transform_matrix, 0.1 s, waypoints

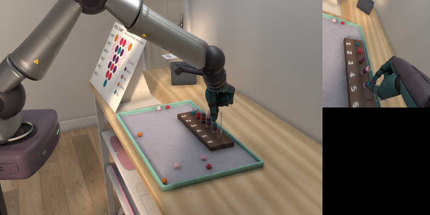R 614 210 91, 0 -1 -100, 31 95 -1, 3, tips 15 34 125, 16 59 126, 7 45 63, -10 43 56, -22 41 51. Camera 521 -921 598, -6 92 -39, 100 4 -5
matrix: -0.949 0.314 -0.003 0.614 0.314 0.949 -0.006 0.210 0.001 -0.007 -1.000 0.091; gripper: 0.003; thumb: 0.015 0.034 0.125; index: 0.016 0.059 0.126; middle: 0.007 0.045 0.063; ring: -0.010 0.043 0.056; little: -0.022 0.041 0.051

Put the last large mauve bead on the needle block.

matrix: -0.949 0.315 -0.002 0.614 0.315 0.949 -0.006 0.210 0.000 -0.007 -1.000 0.085; gripper: 0.000; thumb: 0.016 0.042 0.123; index: 0.017 0.052 0.124; ring: -0.011 0.043 0.055; little: -0.021 0.041 0.051
